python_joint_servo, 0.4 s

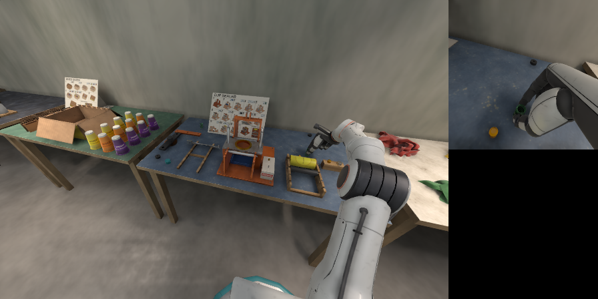R joints 17 44 60 13 45 -22, 876 -139 43, 11 29 -95, 96 -26 3, 7, tips 21 46 177, 22 87 178, 9 61 101, -14 57 90, -30 56 81. Torso joints 265. Base. Head 15 37. Camera 26 178 606, 77 21 -60, 26 -97 0
arm.servo_j([0.293, 0.770, 1.041, 0.222, 0.791, -0.376])
arm.gripper.move(0.007)
arm.move_thumb(0.021, 0.046, 0.177)
arm.move_index(0.022, 0.087, 0.178)
arm.move_middle(0.009, 0.061, 0.101)
arm.move_ring(-0.014, 0.057, 0.090)
arm.move_little(-0.030, 0.056, 0.081)
torso.move(0.265)
base.move(0.000, 0.000, 0.000)
head.move(0.264, 0.646)

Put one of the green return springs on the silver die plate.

arm.servo_j([0.292, 0.752, 1.010, 0.183, 0.843, -0.359])
arm.gripper.move(0.000)
arm.move_thumb(0.022, 0.056, 0.174)
arm.move_index(0.024, 0.077, 0.176)
arm.move_middle(0.009, 0.062, 0.094)
arm.move_ring(-0.014, 0.058, 0.084)
arm.move_little(-0.030, 0.058, 0.076)
